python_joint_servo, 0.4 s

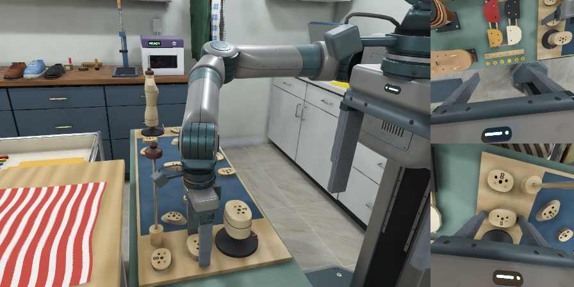R joints 92 4 -110 79 96 -71 71, 624 64 25, 0 0 -100, 5 -100 0, 92. L joints 109 64 -84 119 -71 106 -121, 474 352 298, 0 0 -100, 0 -100 0, 128. Torso joints 669. Base. Camera 741 579 509, -25 -88 -40, -96 26 3
right.servo_j([1.610, 0.063, -1.912, 1.375, 1.678, -1.246, 1.240])
right.gripper.move(0.092)
left.servo_j([1.899, 1.112, -1.462, 2.085, -1.239, 1.844, -2.113])
left.gripper.move(0.128)
torso.move(0.669)
base.move(0.000, 0.000, 0.000)

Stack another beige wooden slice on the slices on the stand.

right.servo_j([1.609, 0.062, -1.911, 1.372, 1.679, -1.247, 1.238])
right.gripper.move(0.074)
